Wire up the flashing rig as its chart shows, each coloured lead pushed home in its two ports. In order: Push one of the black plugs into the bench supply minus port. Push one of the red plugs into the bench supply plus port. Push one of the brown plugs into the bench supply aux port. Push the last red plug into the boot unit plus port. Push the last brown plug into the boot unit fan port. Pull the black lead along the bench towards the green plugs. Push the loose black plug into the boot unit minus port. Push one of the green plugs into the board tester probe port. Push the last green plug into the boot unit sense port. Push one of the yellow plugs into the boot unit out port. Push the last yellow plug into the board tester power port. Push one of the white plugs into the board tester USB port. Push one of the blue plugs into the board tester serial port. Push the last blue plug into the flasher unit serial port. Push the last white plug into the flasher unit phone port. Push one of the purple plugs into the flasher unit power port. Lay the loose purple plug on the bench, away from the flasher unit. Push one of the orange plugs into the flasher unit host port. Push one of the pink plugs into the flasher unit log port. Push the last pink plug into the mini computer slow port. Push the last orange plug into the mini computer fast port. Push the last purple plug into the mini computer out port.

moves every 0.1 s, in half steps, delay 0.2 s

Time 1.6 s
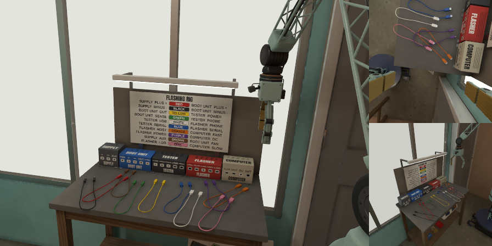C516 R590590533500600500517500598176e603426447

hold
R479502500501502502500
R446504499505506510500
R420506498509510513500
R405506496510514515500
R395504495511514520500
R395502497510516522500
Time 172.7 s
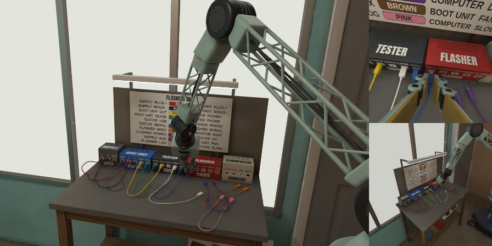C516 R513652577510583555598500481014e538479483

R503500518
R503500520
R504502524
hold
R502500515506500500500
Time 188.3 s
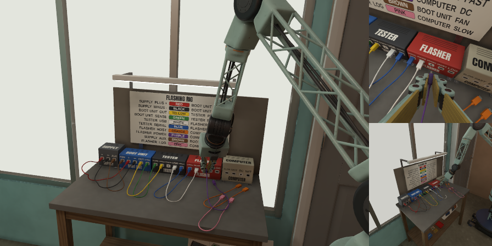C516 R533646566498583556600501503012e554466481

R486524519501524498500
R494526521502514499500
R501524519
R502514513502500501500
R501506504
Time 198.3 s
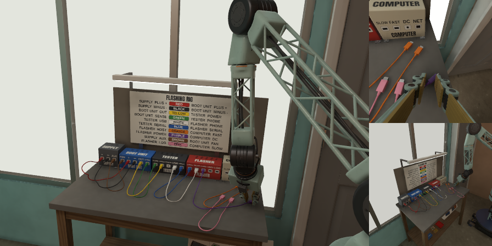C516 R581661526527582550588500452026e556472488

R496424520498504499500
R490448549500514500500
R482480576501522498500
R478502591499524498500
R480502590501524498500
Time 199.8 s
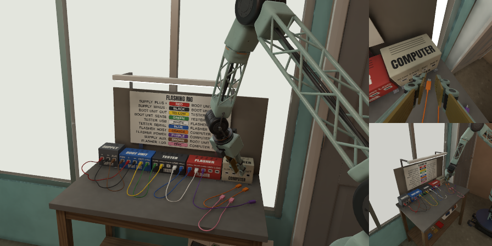C516 R573644562542582538568500426026e559467486

R499568502
R498560499
R498550501502500501500
R500536500
R500516500
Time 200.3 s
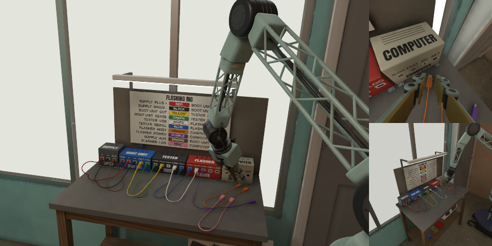C516 R573659562543582537566499425026e555480494

hold
hold
R500500500500500500474
hold
hold
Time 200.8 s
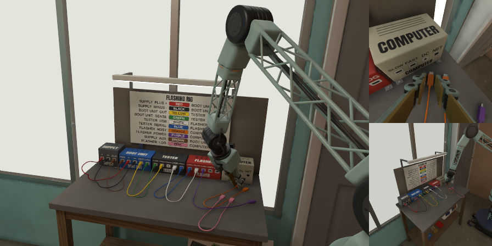C516 R573662562543582538566500425026e554482495

hold
hold
hold
R500496500
R500472500
R498442499
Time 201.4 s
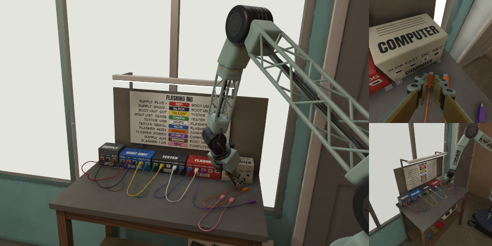C516 R573662562543582538566500425016e554481494

R489424501499494502500
R479426502498488499500
R463454504499480498500
R448486508501472498500
R439504510502468501500
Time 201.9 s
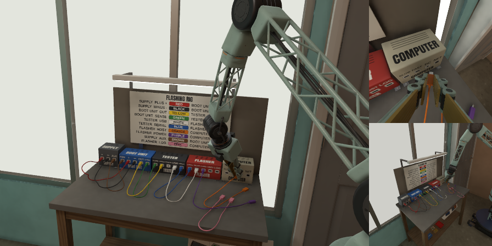C516 R568645562539582541573500432016e557468485

R437502509502466501500
R440502508499466502500
R438504507499466502500
R438502507501464502500
R440504508501464502500
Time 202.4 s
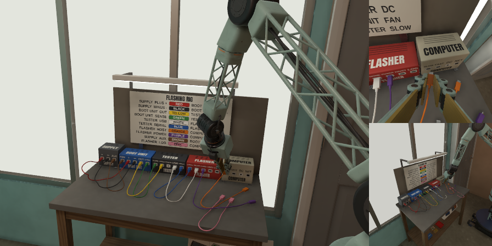C516 R553646565528582551589499454016e552468482

R448510514499468504500
R457516519499474504500
R475522522499484504500
R490524522501492502500
R500516515
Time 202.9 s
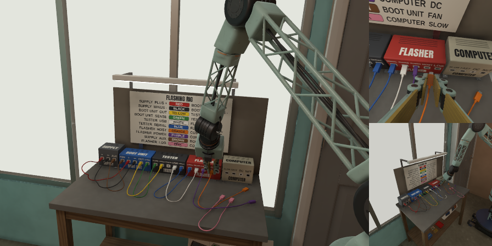C516 R539649569512582556598499480016e551470484

hold
hold
hold
R501500504498500501500
R502500507
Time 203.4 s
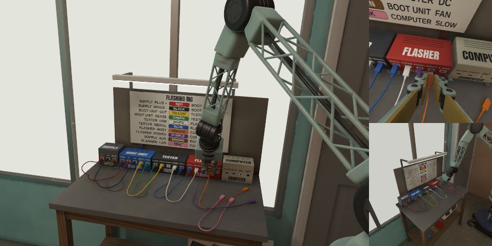C516 R539651571511581557598500482016e551472485

R502500509
R500500508500498500500
R502500509
R502500509
R503500511
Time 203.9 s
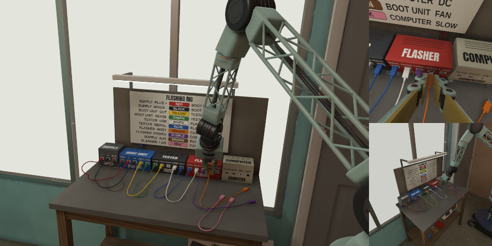C516 R539651573510582556598500483016e553472486

R503500518
R504500522
R504500524
hold
hold
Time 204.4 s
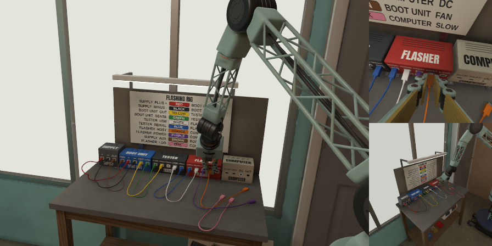C516 R540651575510583555599500483016e554473487

R502500507
R499500502
hold
R501498502
hold
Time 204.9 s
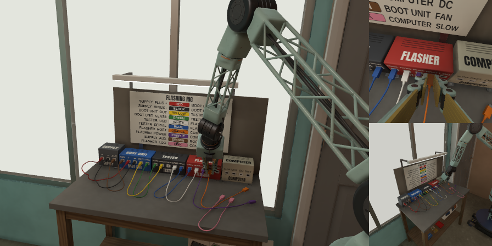C516 R540651575510583555598500483016e553473487

hold
R500500500500500500500
hold
hold
hold
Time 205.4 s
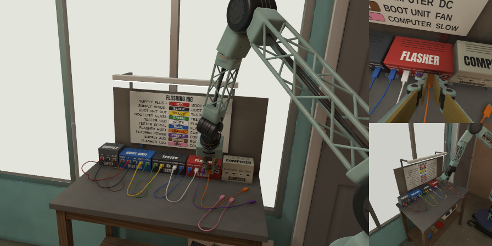C516 R540651575508581558599502484016e554473488

hold
hold
hold
hold
R500502500502500501510
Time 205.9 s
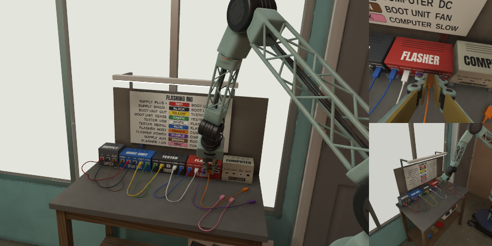C516 R540651575509582556599501484016e554473487

hold
hold
hold
R501492496
R502468484500504500500
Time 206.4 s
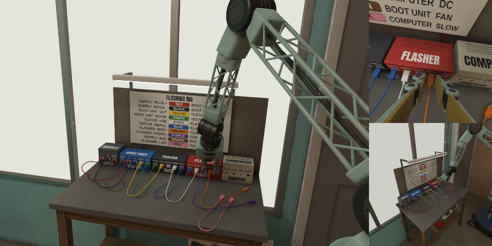C516 R540651575509582556599500483026e553473487

R508452465500510500500
R515470434500518500500
R523498411499526498500
R524508401499528498500
R527508399499530498500
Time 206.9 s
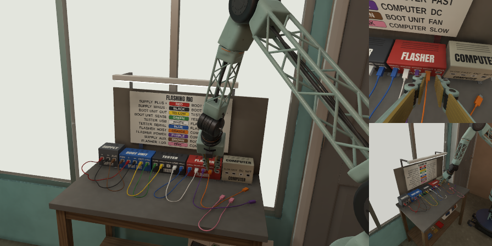C516 R543645562515582555596501471026e551465479

R526508401499530496500
R522510409497526495500
R521508425497522497500
R517506447497518497500
R508504471
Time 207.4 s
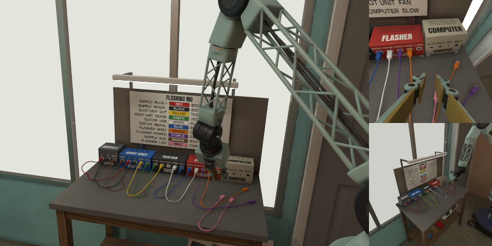C516 R548646538527582551588502452026e543463471

hold
hold
hold
R500524500
R500546500
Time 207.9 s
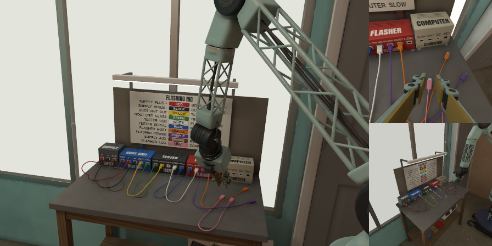C516 R550647533531582548585500447026e541463470

R500554500500498500500
R501548498
R501540498
R500530500
R501514498
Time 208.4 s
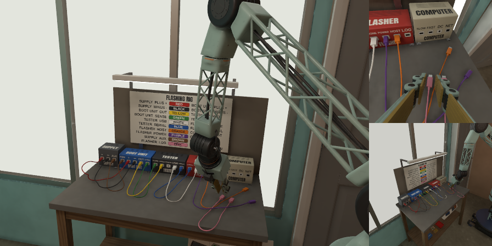C516 R550659533531582548585500447026e536474477

hold
hold
hold
R500500500500500500474
hold
